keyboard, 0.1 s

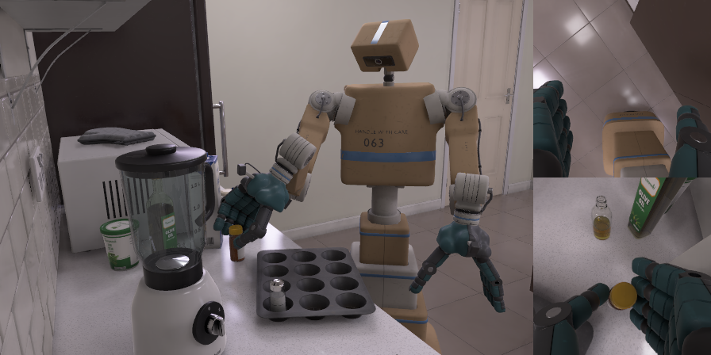R -94 426 1043, -62 76 -17, -42 -15 90, 30, tips 0 -32 180, 43 24 183, 14 24 183, -14 24 183, -43 24 183. L 460 581 992, -11 99 -10, -98 -9 20, 156, tips 0 97 180, 43 -93 183, 14 -93 183, -14 -93 183, -43 -93 183. Camera 1409, -1 26 97, 100 4 0

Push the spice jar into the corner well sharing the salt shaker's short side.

R> r2 x17
